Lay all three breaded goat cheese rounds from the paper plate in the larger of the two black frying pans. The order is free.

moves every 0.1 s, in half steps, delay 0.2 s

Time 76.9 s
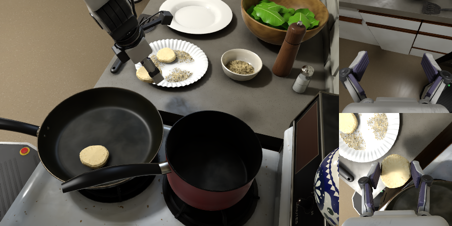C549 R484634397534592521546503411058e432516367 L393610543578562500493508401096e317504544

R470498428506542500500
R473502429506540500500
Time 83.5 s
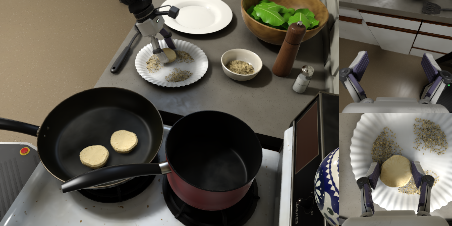C549 R495658445548586482465500406061e419562417 L393610543578562500493508401096e317504544

hold
hold
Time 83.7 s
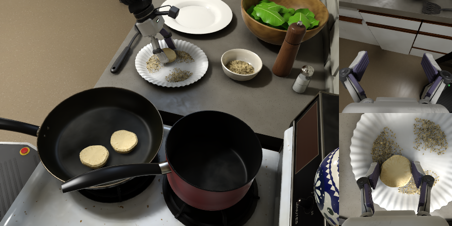C549 R495658445548586482465500406061e419562417 L393610543578562500493508401096e317504544

R495478491
R490456480
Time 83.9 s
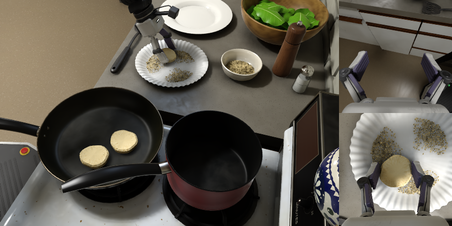C549 R495658445548586482465500406060e419562417 L393610543578562500493508401096e317504544

R478432459
R463428433501504502500
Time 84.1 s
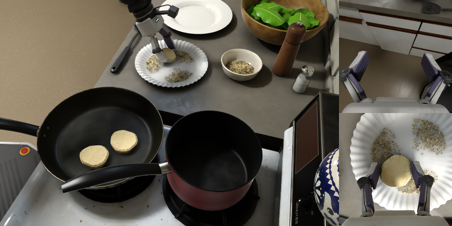C549 R495655445548586482465500406060e419560417 L393610543578562500493508401096e317504544

R452432416501506502500
R446442405501508504500
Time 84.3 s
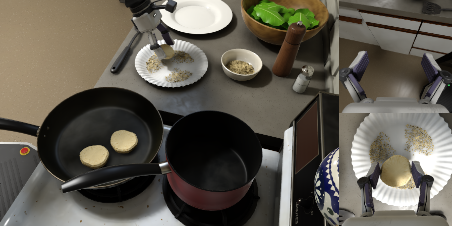C549 R492649440548586482465501406060e420550417 L394610543578562500493508401096e317504544

R444454399500508504500
R444462395500510504500
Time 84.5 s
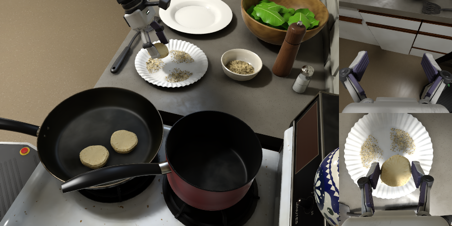C549 R487642432548586482463501407060e420536415 L393610543579562500493508401096e317504544

R442470394500510504500
R442476394500510504500
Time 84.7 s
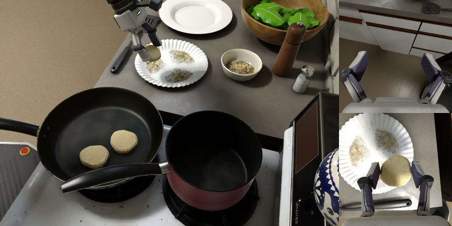C549 R482638422546587481461501408060e420526411 L393610543579562500493508401096e317504544

R441482392500510504500
R438488391500510504500
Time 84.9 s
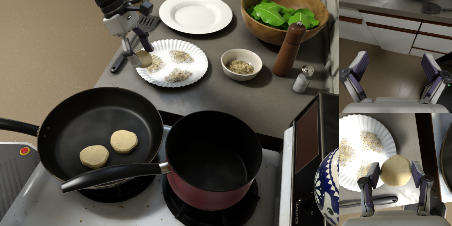C549 R476635412544587480458501409060e420519406 L393610543579562500493508401096e317504544

R439496393500510504500
R439504393501508504500
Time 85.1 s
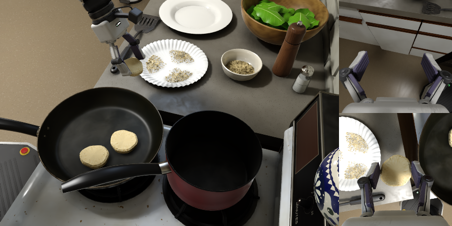C549 R471633401543588479455501411060e421513399 L393610543579562500493508401096e317504544

R439514393501508504500
R442524396501508502500
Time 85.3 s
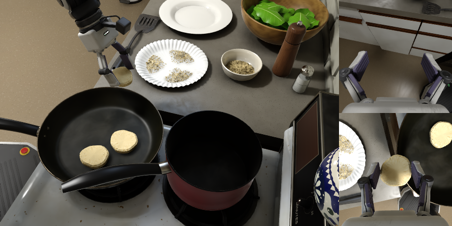C549 R465633391541589479452501412060e423510391 L393610543579562500493508401096e317505544

R446540405499508503500
R453552417499508503500
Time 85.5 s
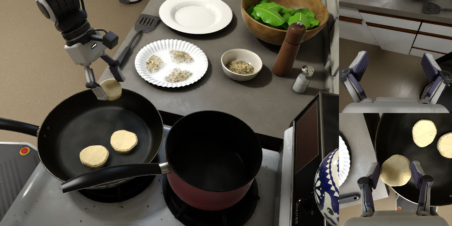C549 R459635380539589479451501413060e426509379 L393610543579562500493508401096e317505544

R466558440
R479558461
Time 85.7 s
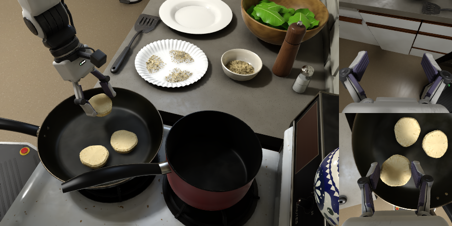C549 R454639371538590478449501414060e430512368 L393610543579562500493508401096e317505544

R488546481
R493532492
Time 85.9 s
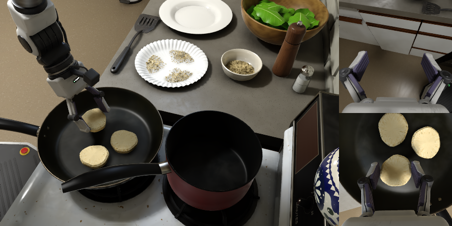C549 R451645365537590478447501415060e433518362 L393610542578562500493508401096e317505544

R496514500
R496504500
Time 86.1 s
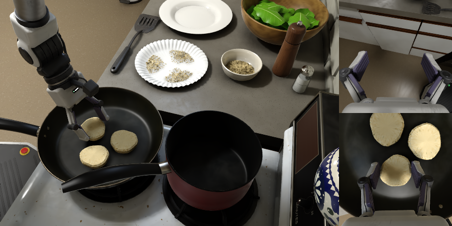C549 R451650364537590477447500415060e434523361 L394610543578562500493508401096e317504544

hold
hold
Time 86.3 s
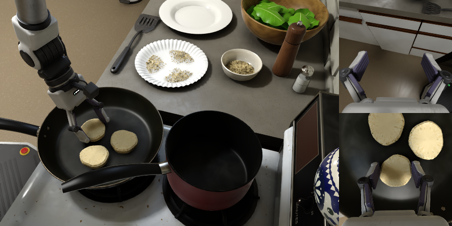C549 R451651364538590477447500415060e435525362 L393610543578562500493508401096e318504544

hold
R499500498500500500514
hold
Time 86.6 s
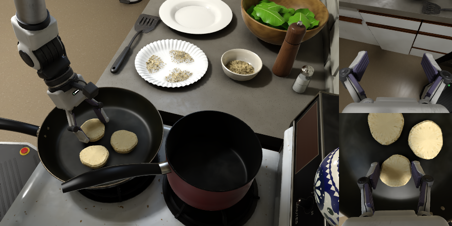C549 R450651364538590477447500415060e435525363 L393610543578562500493508401096e317504544

hold
hold
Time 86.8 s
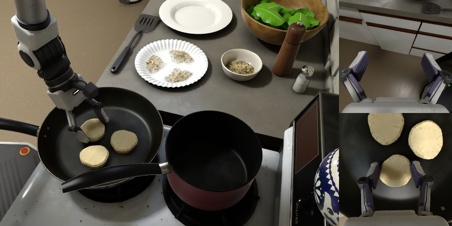C549 R450651364537590477447500415060e435525363 L393610543578562500493508401096e317504544

R497486499
R496464500
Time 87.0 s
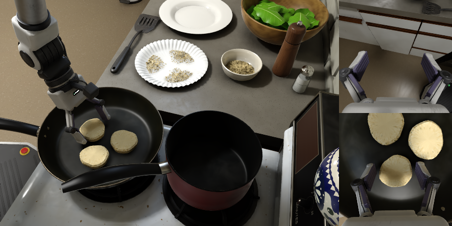C549 R450651364537590477447500415074e435525362 L393610543578562500493508401096e317504544

R487436499
R475412497
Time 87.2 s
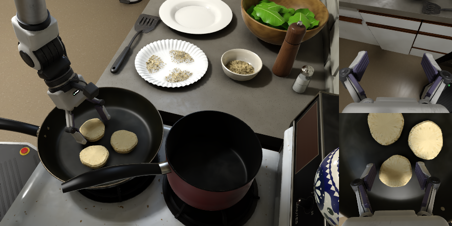C549 R450651364537590477447500415074e435525362 L393610543578562500493508401096e317504544

R460400496500500500522
R447402497
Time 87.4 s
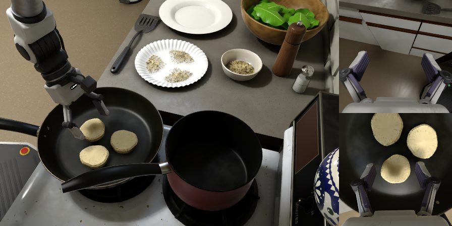C549 R450645364537590477447500415074e433519359 L394610543578562500493508401096e317504544

R447420497
R461442498
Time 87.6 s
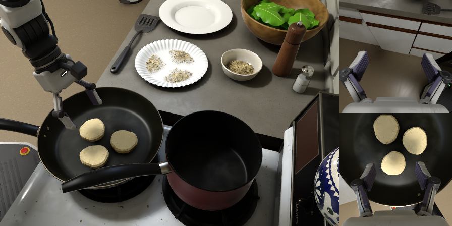C549 R446635364538590477447501415078e429511353 L393610543578562500493508401096e317504544

R478464498
R491482499
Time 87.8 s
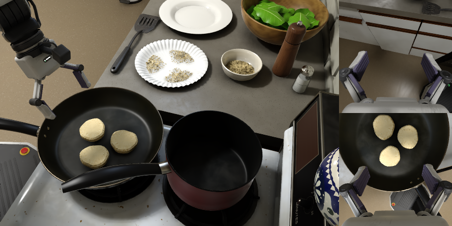C549 R440626364538590478447501415096e425504348 L393610543579562500493508401096e317505544

hold
hold
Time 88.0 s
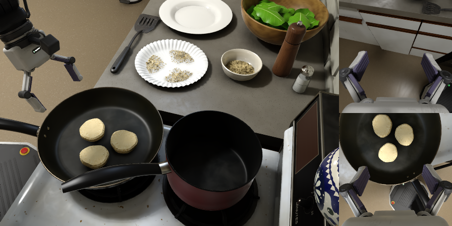C549 R438622364538590478447501415096e422501346 L393610543579562500493508401096e318505543

hold
hold
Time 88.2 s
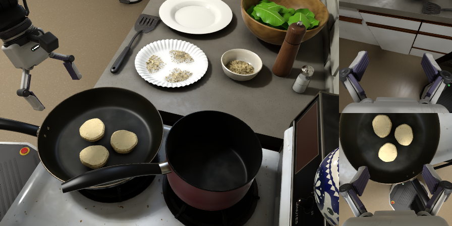C549 R438621364537590477447500415096e422500346 L393610543578562500493508401096e318505543

hold
R497500499
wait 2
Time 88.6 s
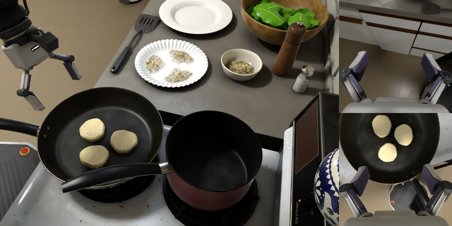C549 R438621364537590477447500415096e422500346 L393610543578562500493508401096e318504544

R497498499
hold
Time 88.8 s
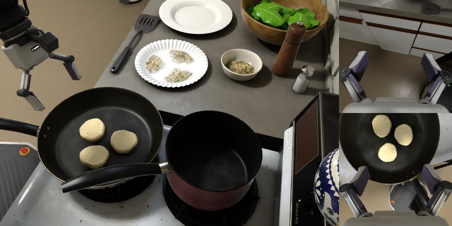C549 R438622364537590477447500415096e422500346 L393610543578562500493508401096e318504544

hold
hold
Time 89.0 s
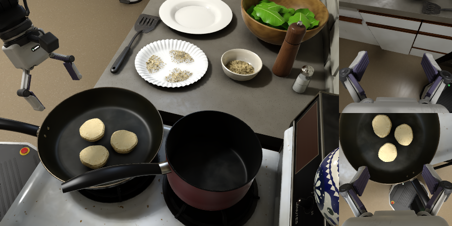C549 R438622364537590477447500415096e422500346 L393610543578562500493508401096e318505544

hold
hold
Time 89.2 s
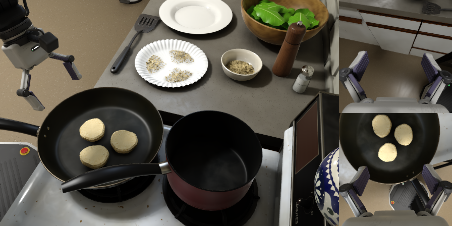C549 R438621364537590477447500415096e422500346 L393610543578562500493508401096e318504544

hold
hold
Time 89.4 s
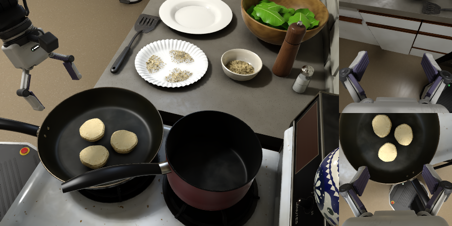C549 R438621364537590477447500415096e422500346 L393610543578562500493508401096e318504544

hold
